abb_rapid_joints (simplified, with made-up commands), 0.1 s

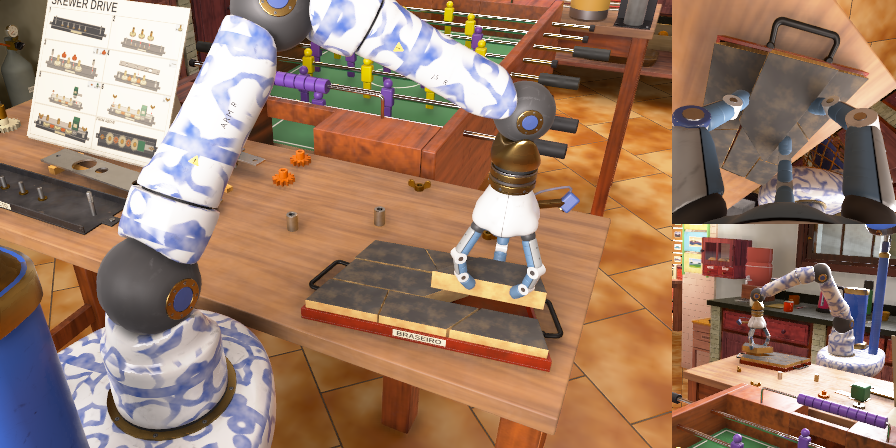R joints 14 35 -49 98 29 62 107, 361 -355 78, -2 1 -100, -100 -1 2, 68, tips 0 -50 146, 31 20 145, -32 21 146. Torso joints 563. Base. Camera -390 -392 627, 79 29 -54, 34 -94 -1
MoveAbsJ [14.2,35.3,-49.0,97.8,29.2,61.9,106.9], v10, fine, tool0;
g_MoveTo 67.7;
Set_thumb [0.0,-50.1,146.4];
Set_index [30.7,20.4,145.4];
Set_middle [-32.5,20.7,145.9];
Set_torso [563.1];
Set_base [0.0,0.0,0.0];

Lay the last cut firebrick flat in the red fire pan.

MoveAbsJ [13.9,35.0,-49.1,98.2,29.2,61.5,106.8], v20, fine, tool0;
g_MoveTo 52.8;
Set_thumb [0.0,-30.5,143.6];
Set_index [26.8,9.5,143.5];
Set_middle [-25.3,6.3,142.0];
